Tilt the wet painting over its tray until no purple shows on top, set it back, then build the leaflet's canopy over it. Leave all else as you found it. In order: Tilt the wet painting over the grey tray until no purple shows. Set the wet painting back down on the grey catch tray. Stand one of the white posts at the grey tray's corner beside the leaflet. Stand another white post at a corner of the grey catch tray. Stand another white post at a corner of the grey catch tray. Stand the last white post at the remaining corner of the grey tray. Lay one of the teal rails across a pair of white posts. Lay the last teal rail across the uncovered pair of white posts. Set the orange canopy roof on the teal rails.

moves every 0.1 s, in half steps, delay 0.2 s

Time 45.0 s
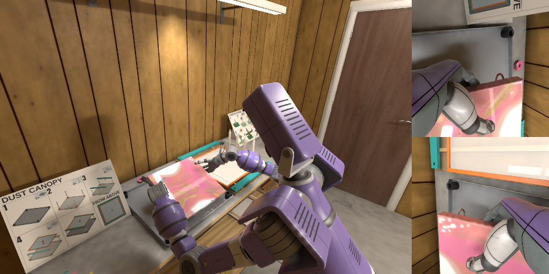C524 R490659506402509484501589546052t515513624i521580625m504580625r488581622e605656484 L446659461514510599546411502052t515486625i521419626m504420625r488419622e495664362

R500500500 L500500500
R497504504498500496500 L497504504498500496500
R494508505495500494500 L494508507495500494500i501501499
R491512509492500493500 L491512509492500493500
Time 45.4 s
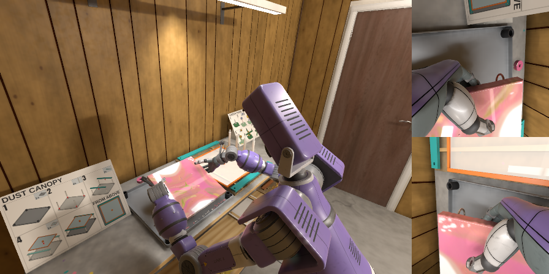C524 R489659506402509484501589546052t515513624i521580625m504580625r488581622e605656484 L446659461514510599546411502051t515486625i521420626m504420625r488419622e495664362

R489514510492500493500 L491514509492500493500
R491514509491500491500 L491514509491500491500
R491516509491500491500 L491516509491500491500
R491516509491500491500 L489516510491500491500
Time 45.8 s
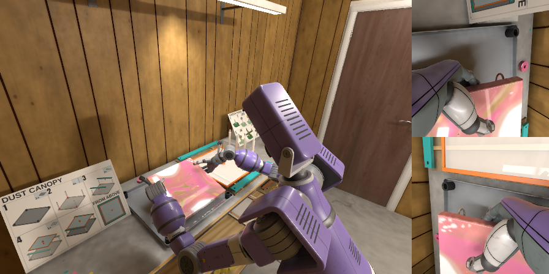C524 R487662507402514484506591541052t515513624i521580625m504580625r488581622e600655484 L444662463515514598541409507052t515486625i522420625m504420625r488419622e493661365

R492516511491500491500i501499500 L491516509491500491500
R492514511491500491500 L491514509489500492500i499502500e485478511
R493516508491500491500 L493516508490500494500e484476508
R492516506491500491500 L491516509492500493500e484476508
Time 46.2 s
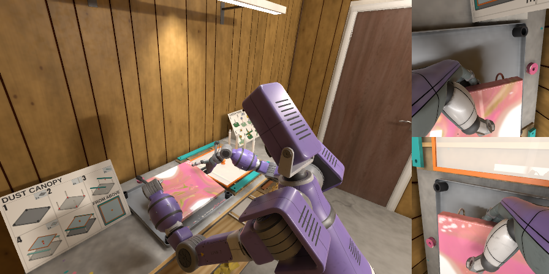C524 R486665509403518482511593535052t515513624i521580625m504580625r488581622e597654485 L442665465516518597535407512052t515486625i522420625m504420625r488419622e491658368

R493516508491500491500 L493516508491500491500e488476512
R493518508493500490500 L492518506491500491500e490478516
R493516508493500490500i499498501 L493516508491500491500
R494516505492500493500 L494516505492500493500
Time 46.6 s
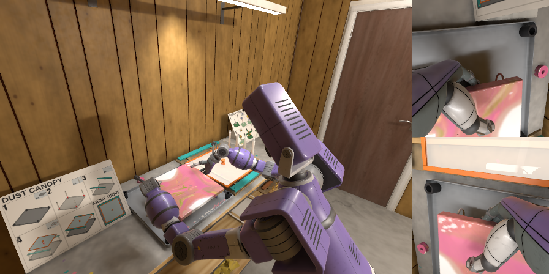C524 R484669511405524481517594529052t515513624i522581625m504580625r488581622e592653485 L440669466517524596529406518051t515486625i521420625m504420625r488419622e488653370

R495512504493500494500 L495512504493500494500
R495510503495500494500 L497510504493500494500
R496508502496500495500i500498499 L497510504494500496500
R496508502496500495500 L497510504496500497500i500501501
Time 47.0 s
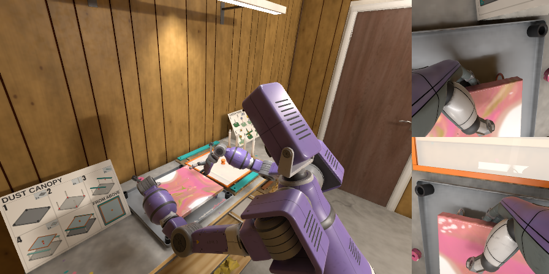C524 R483672512406528479523594524052t515513624i521580626m504580625r488581622e588652485 L439672468519528594524406523051t515486625i521420625m504420625r488419622e487649374

R499508503 L499508503496500497500
R499506503499502498500 L498506501
R501506502 L500506500
R500504500i500501500 L500504500i500499499
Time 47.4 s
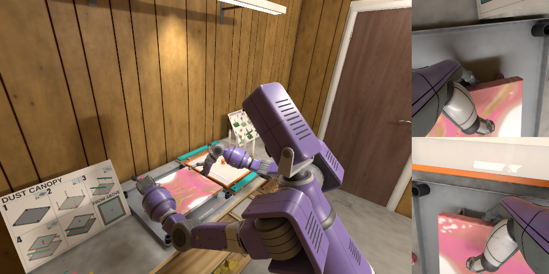C524 R482674513407530479526594521051t515513624i521579625m504580625r488581622e586651485 L438674468520531593521406527051t515486625i521420626m504420625r488419622e487646377

hold
hold
Ri500501500
R504500503 L496500495
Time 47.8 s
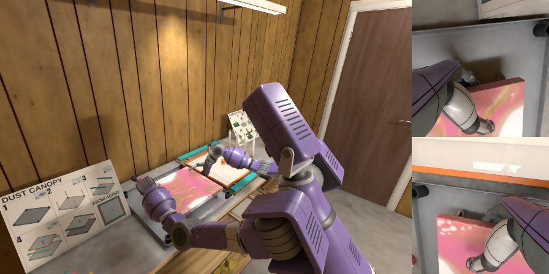C524 R482675513407530479526594521051t515513624i521579625m504580625r488581622e586651485 L438675468520531593521406527051t515486625i521420625m504420625r488419622e487646377

R513500514 L485500487
R525500526 L475498474
R534498535 L466498465
R537490536 L464488462
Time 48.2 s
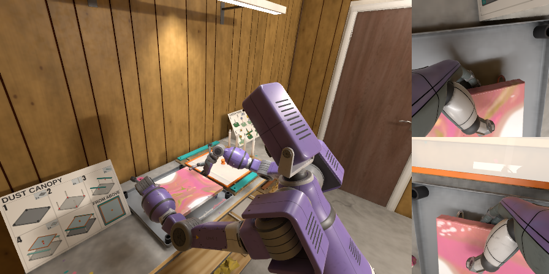C524 R484675515407530479526594521052t515513624i521580625m504580625r488581622e588651485 L436675467520531593521406527051t515486625i521420625m504420625r488419622e486646376

R534466530 L471466467
R529442515e521472521 L485442472
R526418499502498499500 L501420475
R523412487508494498500 L509410476498502505500
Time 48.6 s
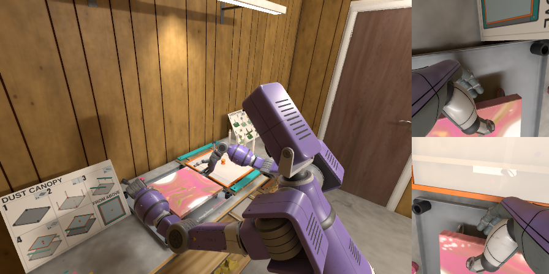C524 R491670521407530479526594521052t515513624i521580625m504580625r488581622e592648488 L430671459520531593521406527051t515486625i521420625m504420625r488419622e483643372

R509428482520488495500 L509426482492508517500
R496452482532482494500 L503448492489512527500
R485466483540476492500 L497464499486516535500
R483474484545474492500 L495470503485518538500
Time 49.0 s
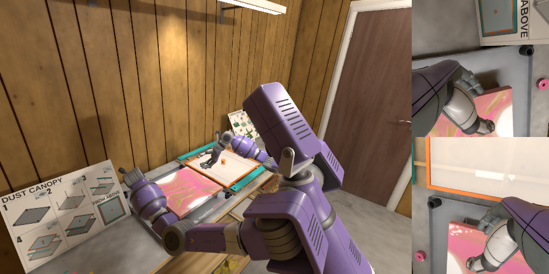C524 R495656519408533478527592528052t515513624i521580625m504580625r488581622e595643491 L431656455520534592527408529051t515486625i521420625m504420625r488419622e480641369

R481476483548472493500 L495474503484518541500
R483478482547472491500 L496474502484518541500
R482476480549472490500 L496472502484518541500
R483476482549472490500 L495474503484518541500
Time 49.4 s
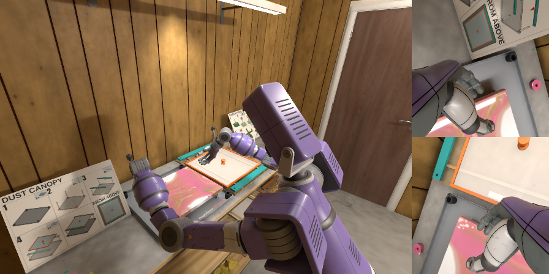C524 R492650515415546474523576560052t515513624i521580625m504580625r488581622e593639493 L430650455519550585554422533051t515486625i521420625m504420625r488419622e479637369

R480476481549472492500 L495472504484518541500e489482492
R481476483548472493500 L497474504484518541500
R482478480547474491500e494482505 L496474502485518538500
R482474480549474490500 L496474502484518541500
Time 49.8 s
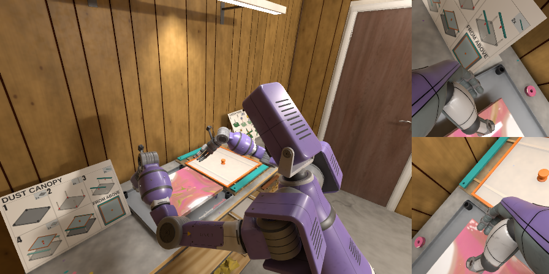C524 R488645511425562477510545589052t515513624i521580625m504580625r488581622e590636494 L429644455512566574580450532051t515486625i521420625m504420625r488419622e476633368

R482476480547474491500 L499474503484518541500
R482480480545472492500 L499476503485518538500
R482478480547472491500 L497474504485518538500
R483480479547472491500 L498476501484518541500
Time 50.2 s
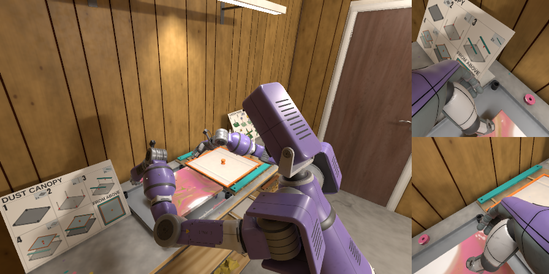C524 R485641508432572486496515599052t515513624i521580625m504580625r488581622e588633494 L428639455501575566594476526051t515486625i521420625m504420625r488419622e476631366

R483478477548472493500 L499476503484518541500
R483478479548474493500e498484505 L499476503484518541500
R482478480547474491500 L498476501486518540500
R483480479547472491500 L498476501484518541500e492488479
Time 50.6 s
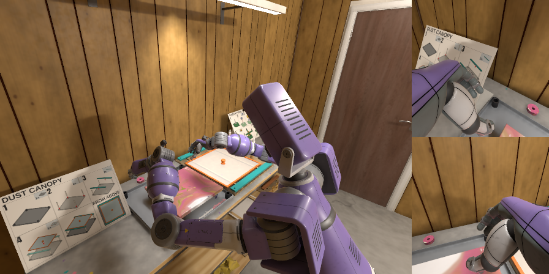C524 R481637504438579499475482595052t515513624i521580625m504580625r488581622e587631495 L427634455486581557599507514051t515486625i521420625m504420625r488419622e474630364

R483480477547472491500 L496476502484518541500
R483480479547472491500 L499476503485518538500
R483482477547472491500 L498480501485518538500
R483480479547474491500 L498478501485518538500
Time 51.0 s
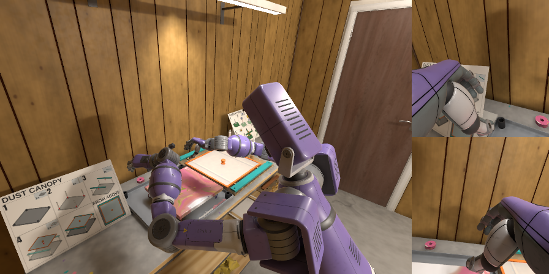C524 R477632499442580517454451574052t515513624i521580625m504580625r488581622e587627496 L426629455467581549592540496051t515486625i521420625m504420625r488419622e473627359

R487484482539478493500 L498484501487514533500
R490488487531482494500 L498486501490512527500
L500494500495506513500
R499498498504496500500 L500498500
